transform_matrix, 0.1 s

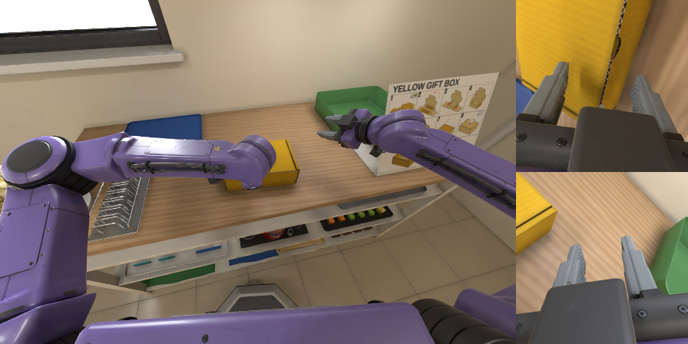R 574 -246 165, 79 38 -49, 62 -52 59, 42. L 462 4 83, 53 4 -85, -84 -7 -53, 70. Base. Head -3 50. Camera 127 -4 496, 64 -3 -77, -5 -100 0
right matrix: 0.030 0.618 0.785 0.574 0.761 -0.523 0.383 -0.246 0.648 0.586 -0.486 0.165; gripper: 0.042
left matrix: 0.081 -0.845 0.529 0.462 -0.997 -0.072 0.039 0.004 0.005 -0.531 -0.848 0.083; gripper: 0.070
base: 0.000 0.000 0.000
head: -0.053 0.879

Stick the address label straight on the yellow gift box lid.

right matrix: 0.002 0.623 0.782 0.576 0.772 -0.498 0.394 -0.247 0.635 0.604 -0.482 0.165
left matrix: 0.165 -0.841 0.516 0.459 -0.985 -0.170 0.038 0.014 0.056 -0.514 -0.856 0.113
